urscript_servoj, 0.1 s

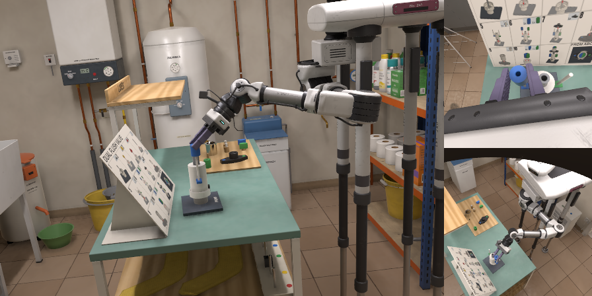R joints -107 89 79 131 119 62 -48, 669 292 229, 72 23 -65, 30 -95 0, 29. Torso joints 676. Base. Camera 483 1548 572, 8 -96 -28, -99 -5 -10
servoj([-1.8645, 1.5509, 1.3872, 2.2792, 2.0706, 1.0888, -0.8379])
rq_move(188)
set_torso([0.676])
set_base([0.000, 0.000, 0.0000])

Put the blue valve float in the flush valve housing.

servoj([-1.8650, 1.5462, 1.3940, 2.2806, 2.0790, 1.0870, -0.8390])
rq_move(197)
set_base([0.000, 0.000, 0.0001])
